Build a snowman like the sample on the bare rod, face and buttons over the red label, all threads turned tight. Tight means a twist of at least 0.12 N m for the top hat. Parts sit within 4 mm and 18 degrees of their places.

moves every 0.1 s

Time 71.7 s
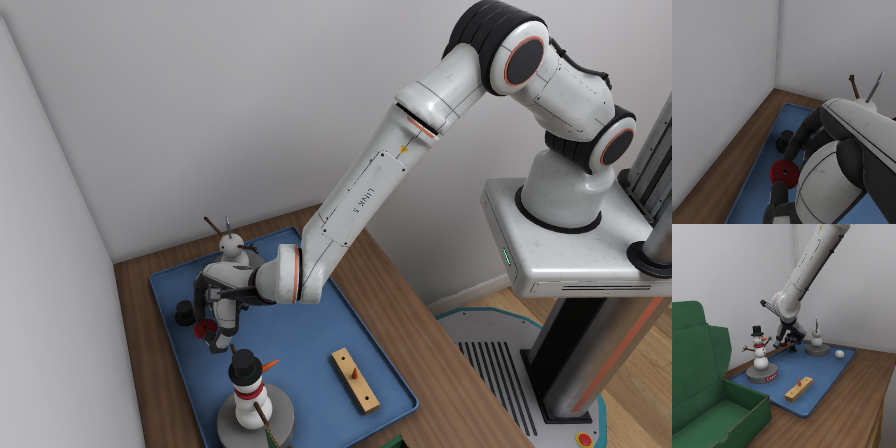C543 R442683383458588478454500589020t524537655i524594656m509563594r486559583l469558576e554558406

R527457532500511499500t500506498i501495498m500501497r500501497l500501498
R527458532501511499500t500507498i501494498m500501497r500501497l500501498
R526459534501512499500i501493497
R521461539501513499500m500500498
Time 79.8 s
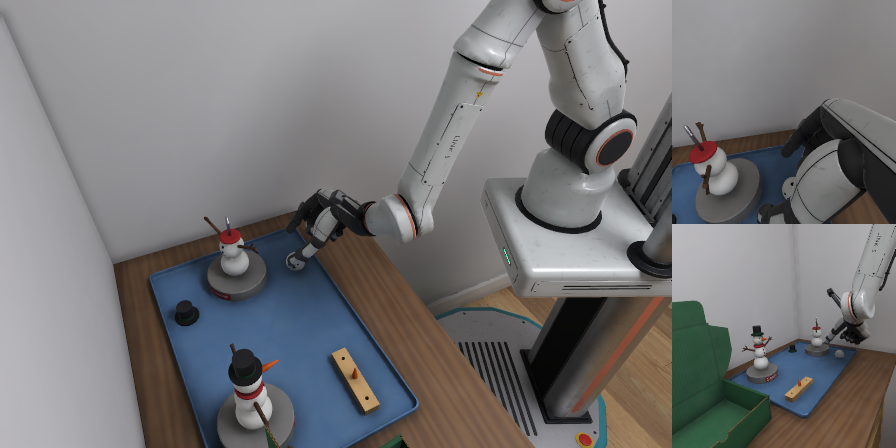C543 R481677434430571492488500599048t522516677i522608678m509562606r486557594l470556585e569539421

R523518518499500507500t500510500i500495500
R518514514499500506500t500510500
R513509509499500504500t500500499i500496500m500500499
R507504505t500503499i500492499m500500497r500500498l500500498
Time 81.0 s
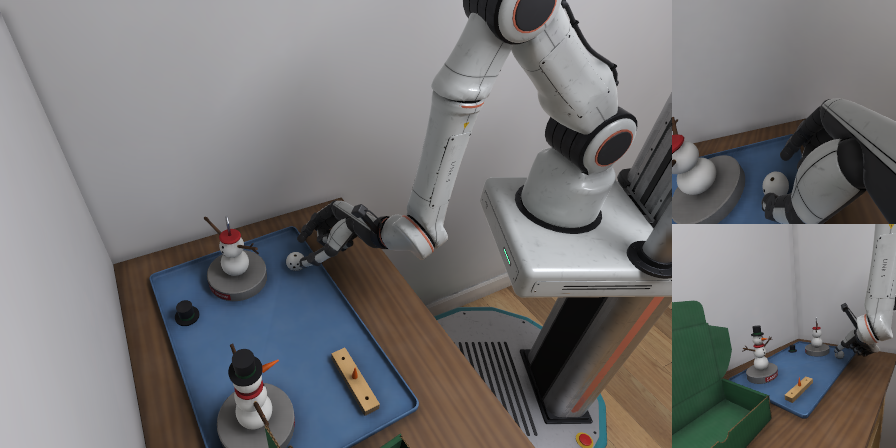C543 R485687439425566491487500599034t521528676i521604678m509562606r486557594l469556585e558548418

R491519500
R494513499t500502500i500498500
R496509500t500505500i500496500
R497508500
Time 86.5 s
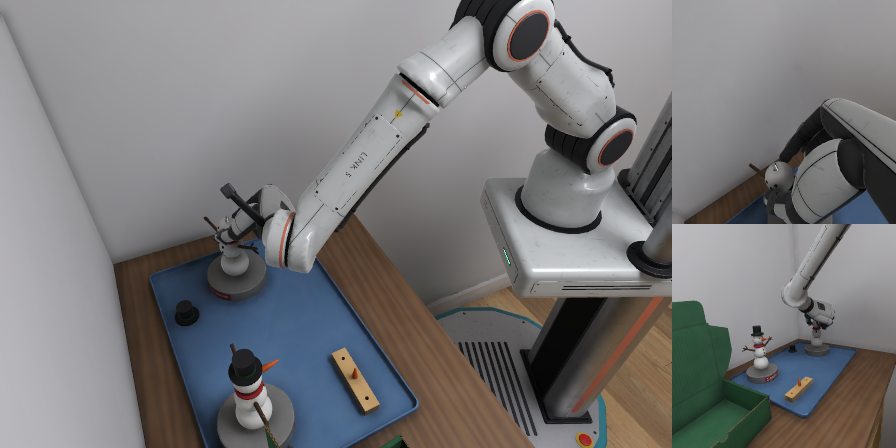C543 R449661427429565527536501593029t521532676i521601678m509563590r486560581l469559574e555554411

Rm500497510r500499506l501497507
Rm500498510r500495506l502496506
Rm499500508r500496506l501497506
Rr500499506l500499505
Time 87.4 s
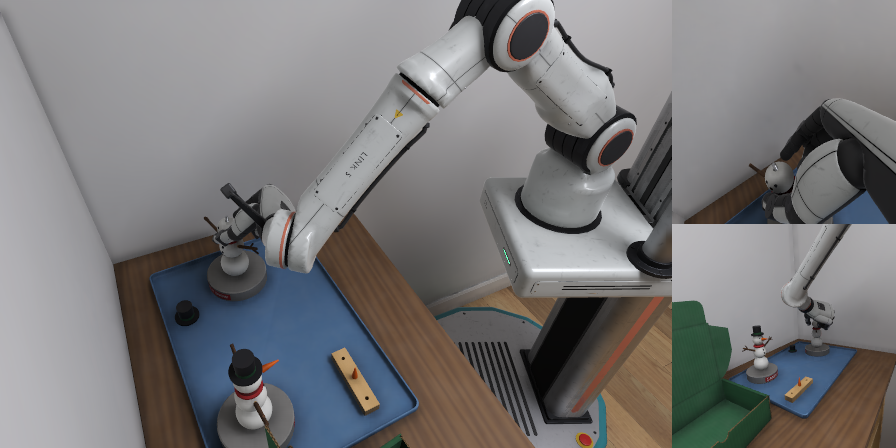C543 R449661427429565527536501593033t521529676i521605678m509562605r486557593l470555584e555554411

R513488496t500503500i500496500
R520483492501498498500t500508500i500491500
R525485489503495496500t500512500i500487500
R527493484507488491500t500511500i500488500
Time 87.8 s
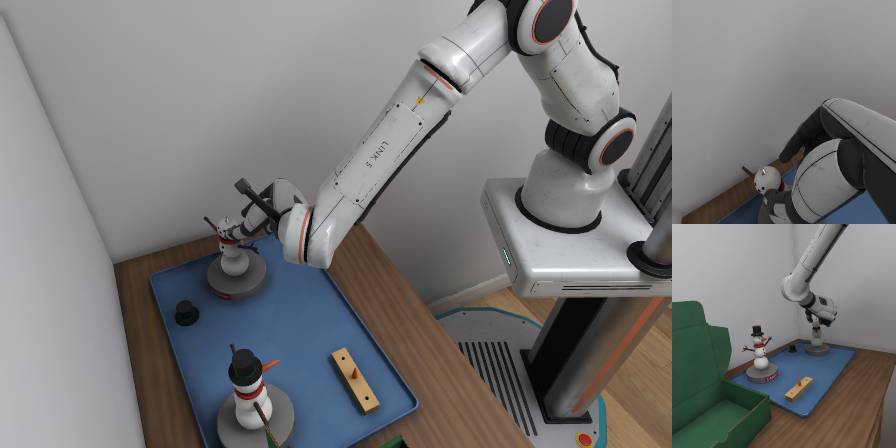C543 R457655424430566526532498595022t521536676i521597678m509561605r486557594l470555584e561548411

R526502479511481486500t500504500i500494500
R525509476515476484500t500502500i500497500
R525512475516474483500t500500499i500497499
R526513474517474483500t501505499i501492498m500500498r500501498l500501499
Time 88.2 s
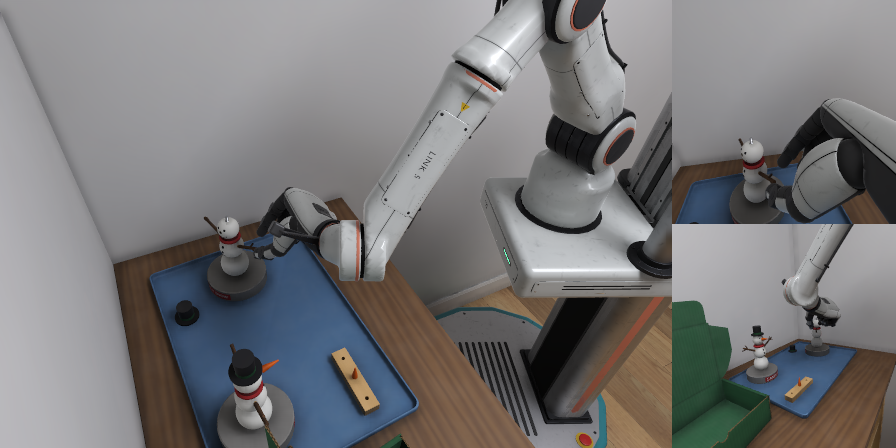C543 R468659413439577518496474597013t521542676i522590678m509562605r486557594l470555584e568543408

R526513473517473483500t500499500i500499499m499500500r499500500l500500501
R526514473518473484500t500504500i500496499m500500499r500500499l500500499
R525513473518473485500t500508498i501493498m500500496r500500496l500500496
R526514472518473485500t501513497i502488497l501501496
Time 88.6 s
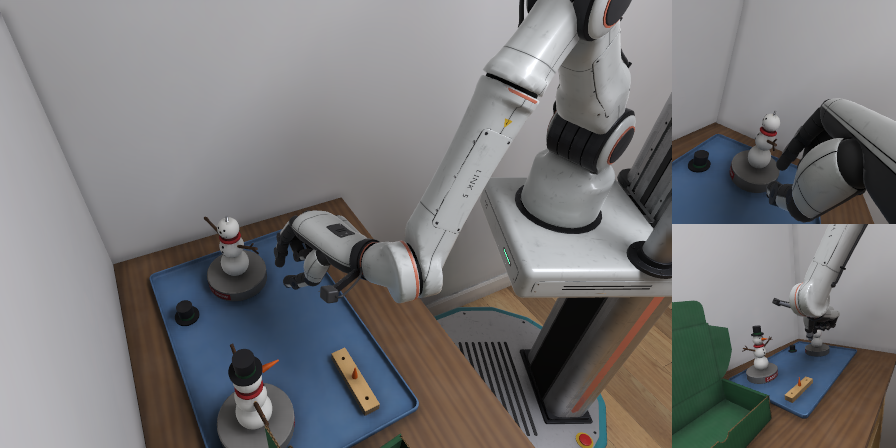C543 R480666401453586519451456575005t522546676i523583676m509562603r486557592l470556583e574541405

R526514472518472486500t500498501i499506502m500500502r500500502l500500502
R526515472519472487500m500500503r500500503l500500503
R527515472519473488500m500500503r500500503
R527515471520472489500m500500502l501500501
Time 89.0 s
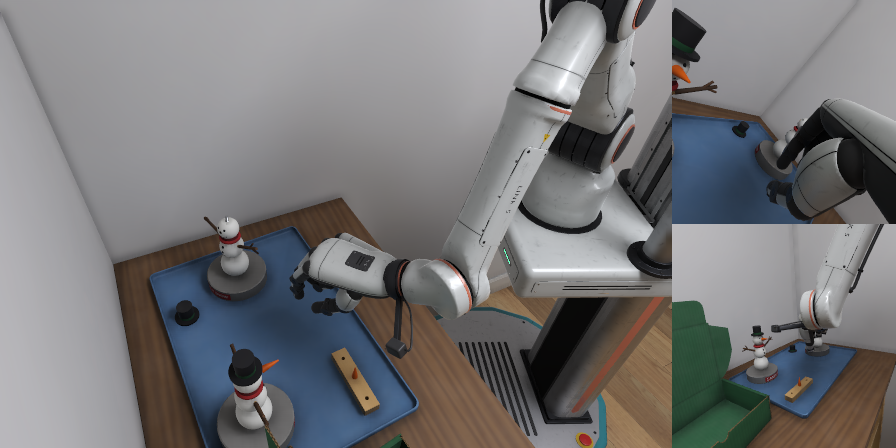C543 R490672390460588527421453538008t522546676i522587678m509562604r486557593l469556584e579541401

R527515471520472489500
R527516472520472490500
R527516471520472491500
R528517471520471492500
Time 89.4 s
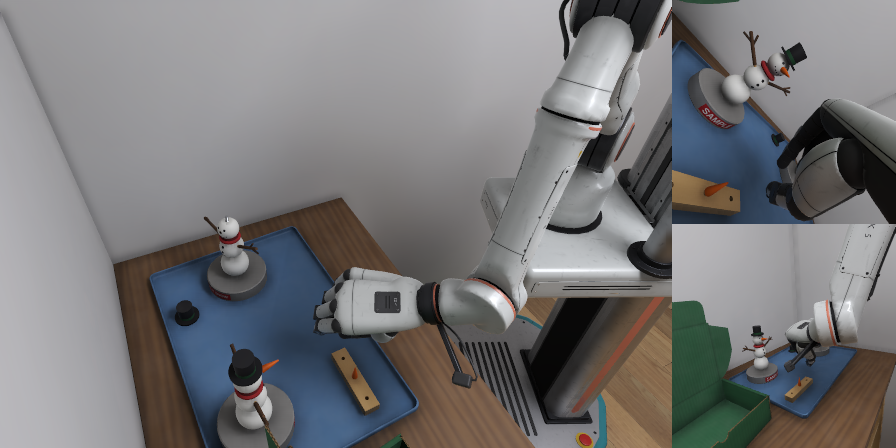C543 R503679376459582540409464481010t522544676i522589678m509562606r486557593l470556584e583542395

R528516472520471494500
R527515475519474495500
R524514477516477496500
R518510483512482497500
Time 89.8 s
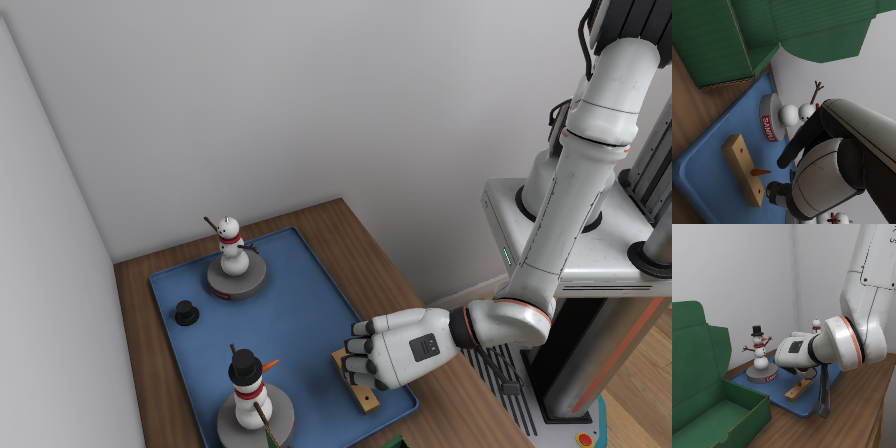C543 R514686365448572546423483438010t522544676i522589678m509562606r486557593l470556584e587544389

R511506490507488497500
R505503496502494498500
hold
hold
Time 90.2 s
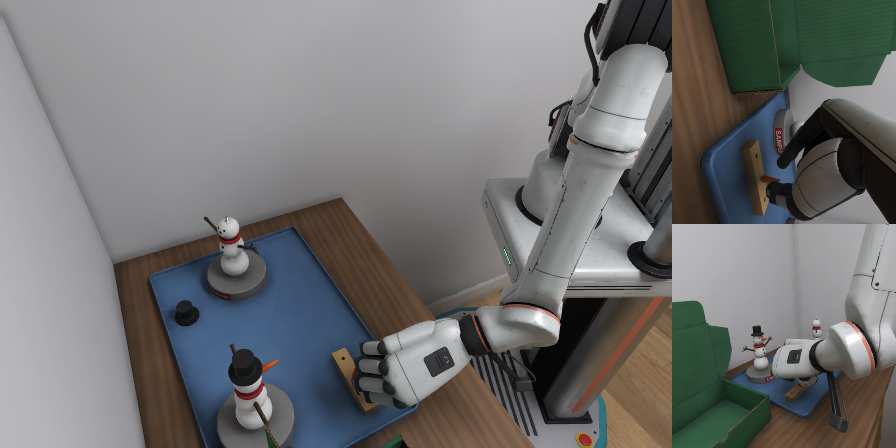C543 R517687362444570544431490428010t522544676i522589678m509562606r486557593l470556584e588544389

hold
hold
R495505504
R491511508500501500500
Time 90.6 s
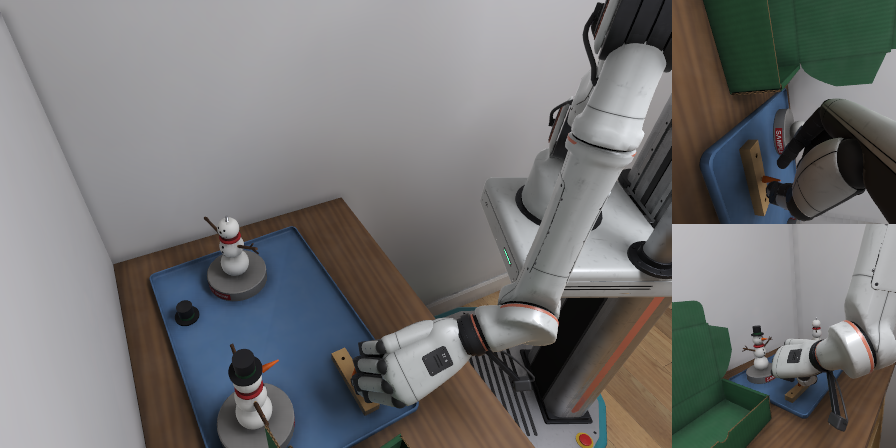C543 R516688362444570544431490429010t522544676i522589678m509562606r486557593l470556584e587545388

R490512509
R492509507
R496505504
R499501502
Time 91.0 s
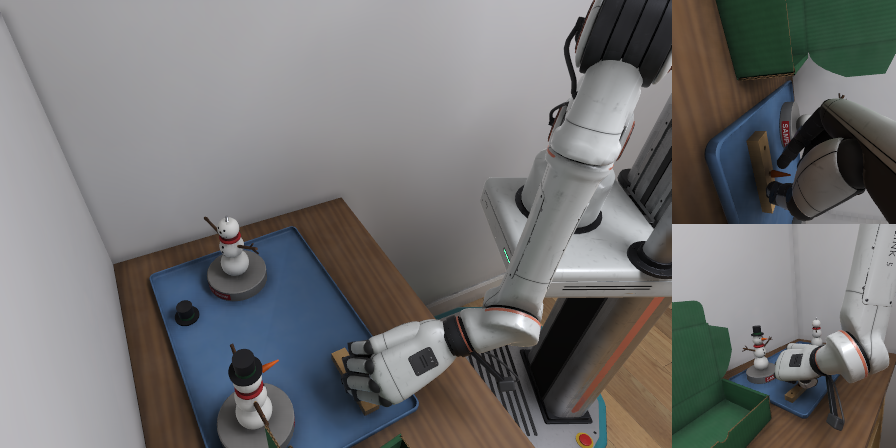C543 R512693365445570545430490429010t522544676i522589678m509562606r486557593l470556584e583548387

hold
Rt500503500i500496500
Rt500505500i501494500
Rt500505500i501494500
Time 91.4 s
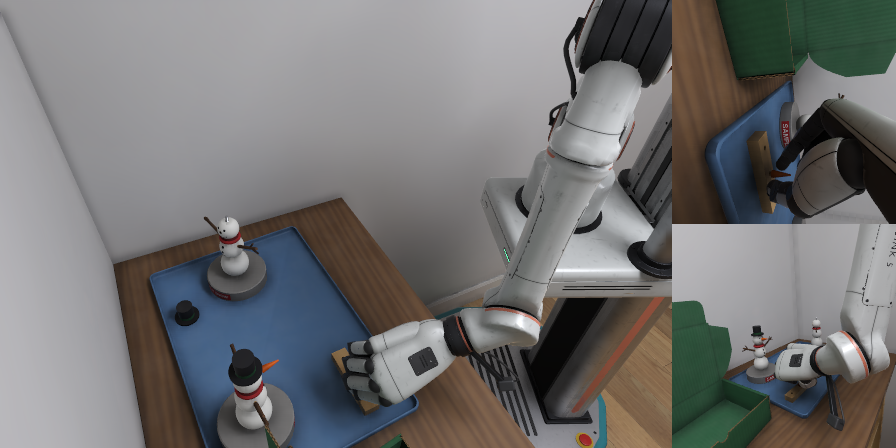C543 R512693365445570545430490429004t522548677i522584679m509562606r486557593l470556584e583548387

Rt500504500i501494500
Rt499504500i500494500
Rt499504500i500494500
Rt500504500i501493500
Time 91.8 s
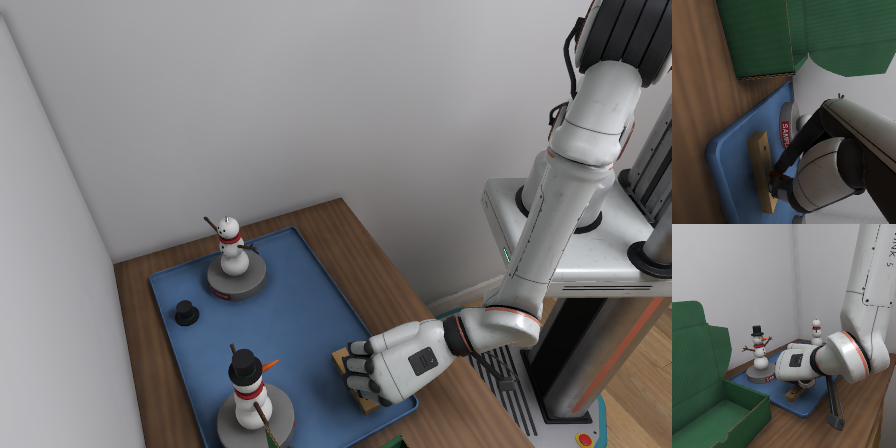C543 R512693365445570545430490429000t521552677i523579679m509562606r486557593l470556584e583548387

Rt501501500i501496499
Rt501505498i501493497m500500498r500500499l500500499
Rt501509497i501491496m500499495r500500496l500500496
Rt501511496i501490496l501500496
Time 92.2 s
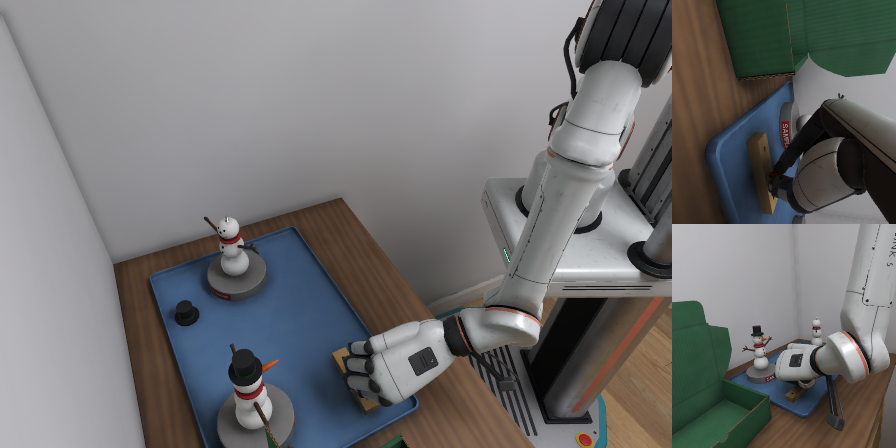C543 R512693365445570545430490429000t521552676i523577678m509561603r486557591l470556582e583548387

Rt501511497i502490497m500500495r500500496l501501496
Rm500500495r500500496l501501496
Rt501510497r499500496
Rm500500496r499501496l500501497
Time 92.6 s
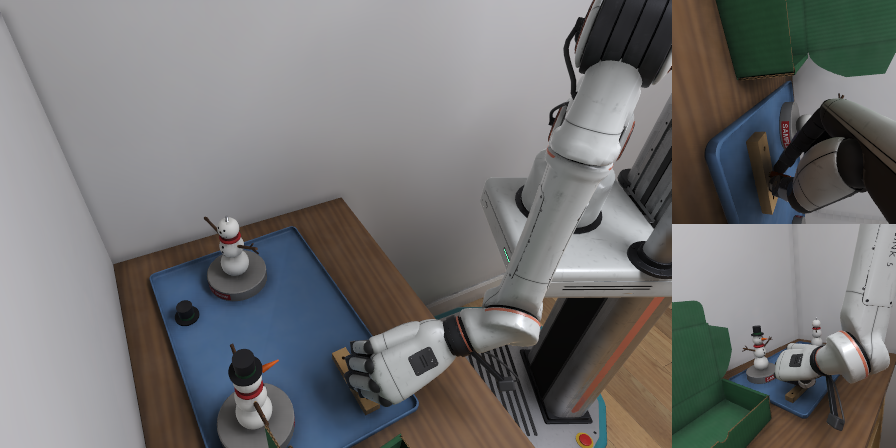C543 R512693365445570545430490429000t521553676i524577679m509561597r486557586l470557577e583548387

R500498500m500500496r500501496l500501497
R501494501
R501488502i501489496m500500496r500501496l500501497
R501483502
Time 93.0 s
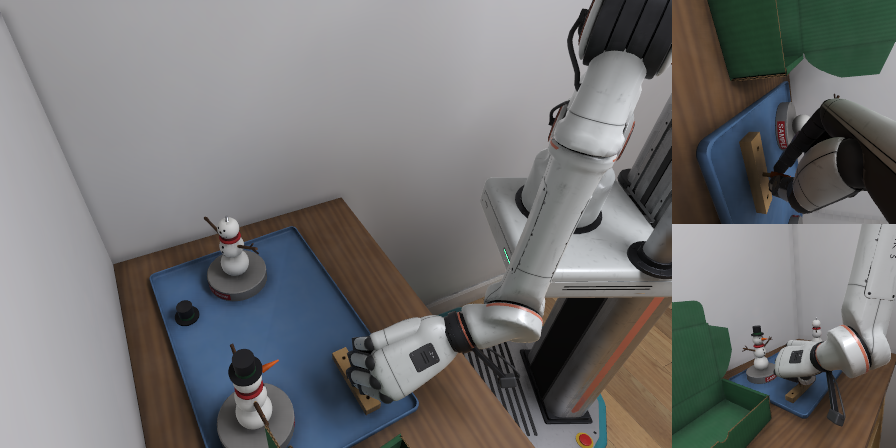C543 R512689365444570544430490429000t521553676i523577678m509561592r486558581l469558574e584546389

R498480504499499499500m500501497r499502498l500501498
R488480509497498494500
R477481515495497488500t502510497m500502498r499502499l500501499
R469483521495494485500
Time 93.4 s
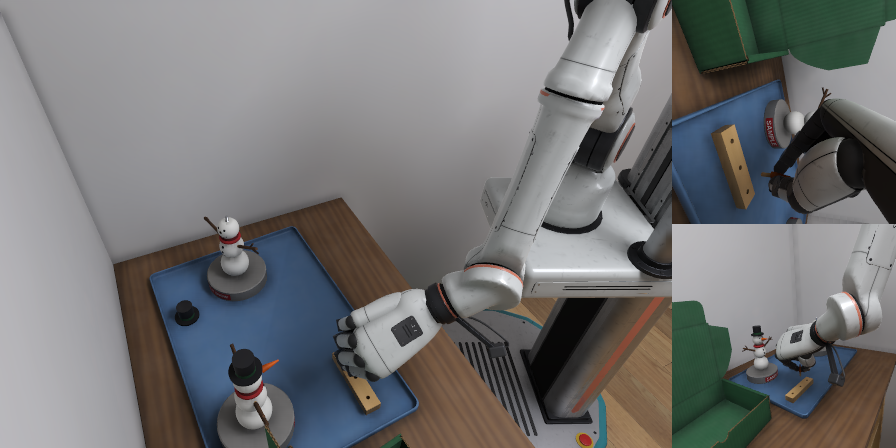C543 R506682369452578539432494427000t521552676i523577678m509563590r486560580l469559572e585538401

R465485523496492485500
R464486523498490486500
R464486523501488486500
R469488521505488488500
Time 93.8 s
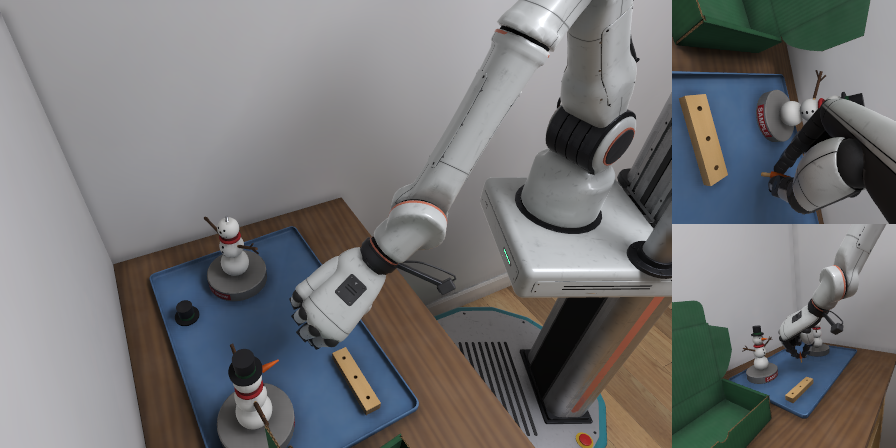C543 R492677378464587533445508417000t521552676i523577678m509564589r485560580l469560572e581533418

R472489517507488491500
R476491513506488493500
R482492511506491494500
R487494509507493495500
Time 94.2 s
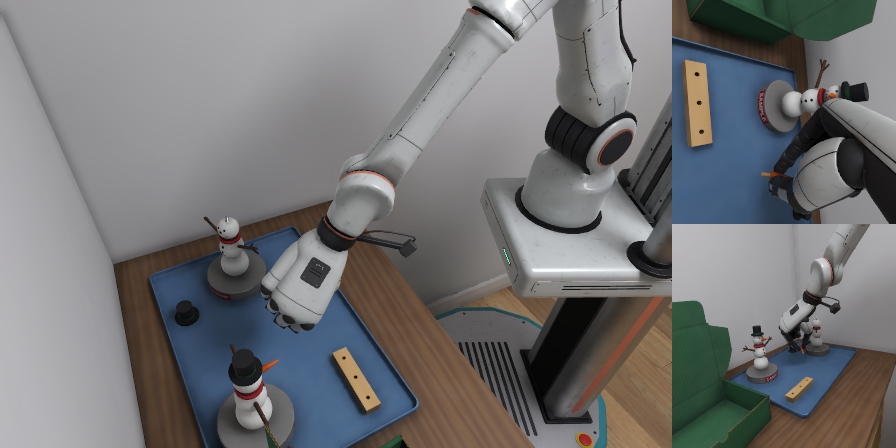C543 R482674384468588536461522411000t521552676i523577678m509564589r485560580l469560572e576534422

R489495507508494496500
R488495508507494497500
R488495508506493497500
R484494510511491495500
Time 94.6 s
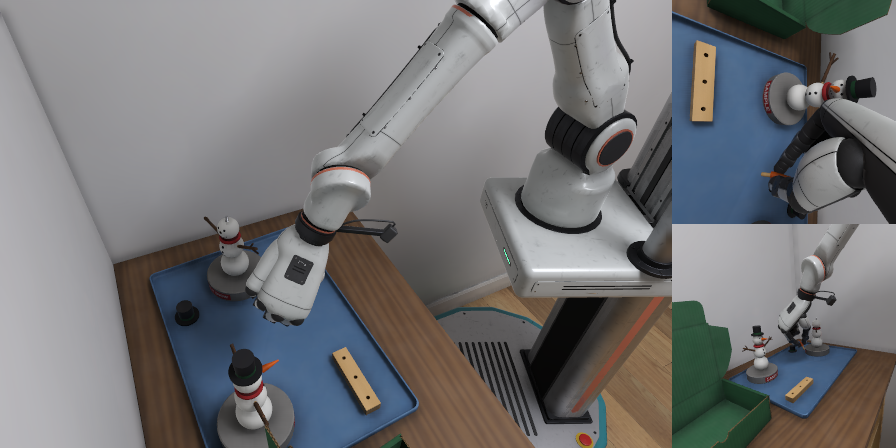C543 R477672387469585542472534410000t521552676i523577678m509564589r485560580l469560572e573536422

R476493513518487493500
R470492516524485492500
R468491517527487493500
R470492516528490494500
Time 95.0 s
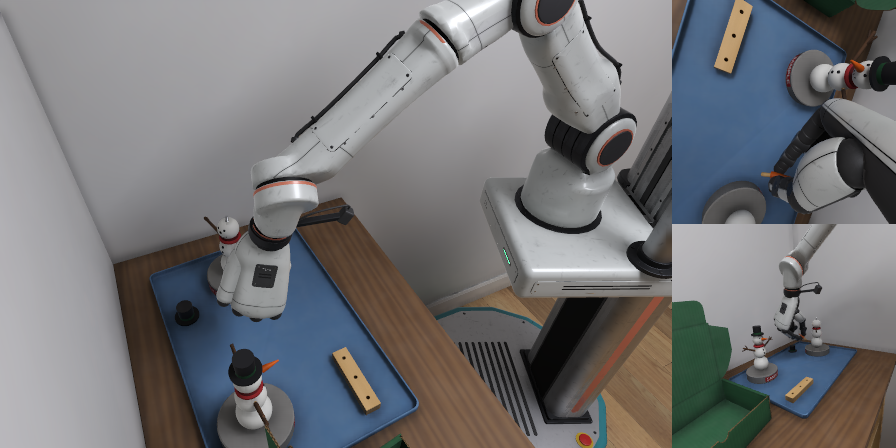C543 R463669395467570563495566425000t521552676i523577678m509564589r485560580l469560572e562545416

R471493515529492495500
R472494514529495497500
R473494513529498499500
R475495512527501501500
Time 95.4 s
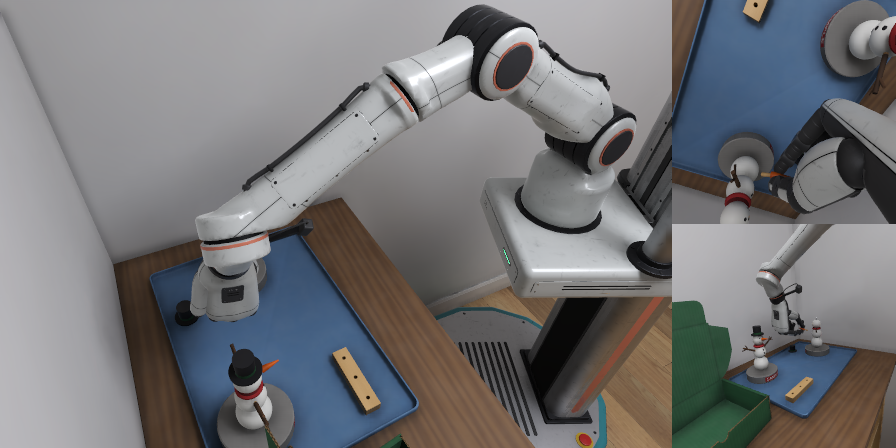C543 R451664403466541585504591458000t521552676i523577678m509564589r485560580l469560572e550562406

R476496512524503503500
R479497511521504505500
R481498510518506507500
R483498509514507508500
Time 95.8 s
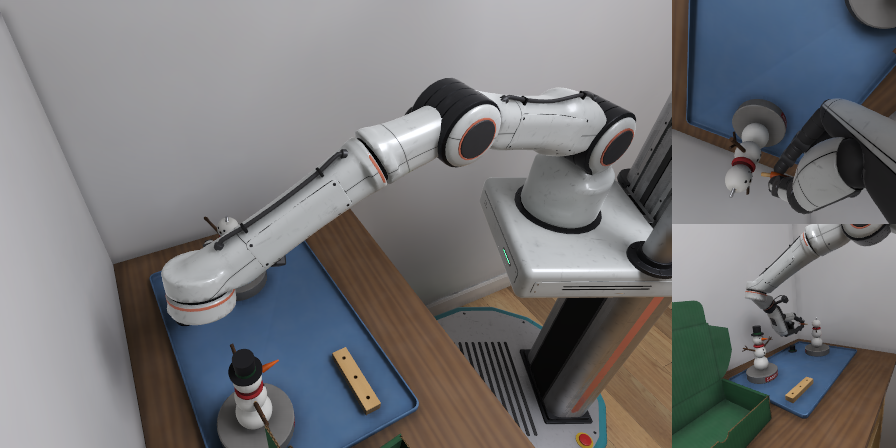C543 R441662408472513595494599485000t521552676i523577678m509564589r485560580l469560572e542584399

R486498508510506508500
R492499508507505507500
R499500511505503505500
R503501511503501503500
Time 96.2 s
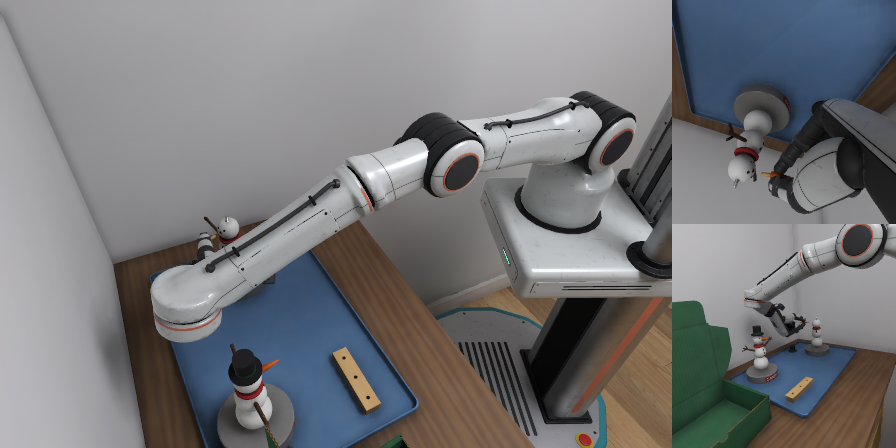C543 R438661412478502598485599494000t521552676i523577678m509564589r485560580l469560572e539597398

R504501509501500502500
R504501506
R503500503
R502499501
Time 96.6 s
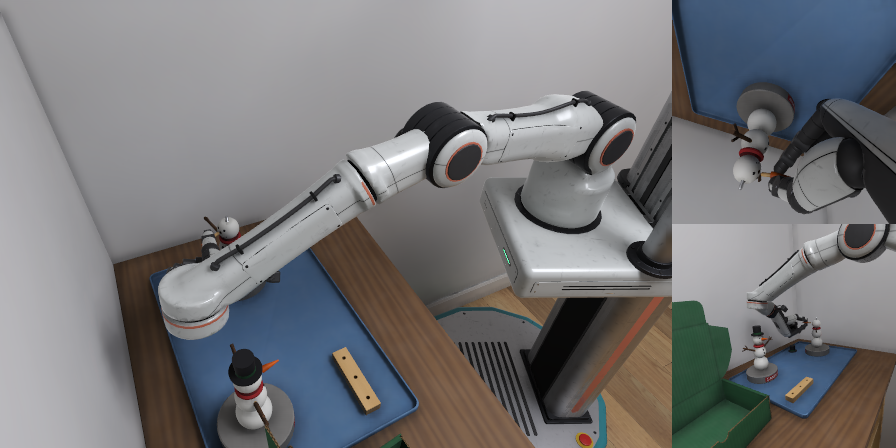C543 R440662414478502598484599495000t521552676i523577678m509564589r485560580l469560572e539593399

hold
hold
R501498501498500501500
R501498502496500503500
R501497502494500504500
